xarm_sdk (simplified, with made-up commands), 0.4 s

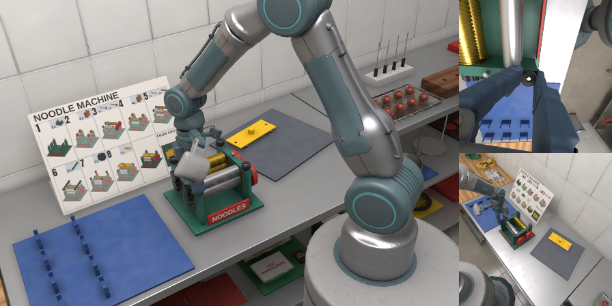R 473 129 144, -7 3 -100, -92 39 8, 23. Base. Camera -326 705 928, 62 -54 -57, -68 -73 -5
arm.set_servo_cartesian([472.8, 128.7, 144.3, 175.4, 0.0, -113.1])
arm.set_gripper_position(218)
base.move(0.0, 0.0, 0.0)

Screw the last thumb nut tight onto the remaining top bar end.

arm.set_servo_cartesian([480.2, 136.2, 144.9, 174.9, 0.2, -165.7])
arm.set_gripper_position(3)
base.move(0.0, 0.1, 0.0)
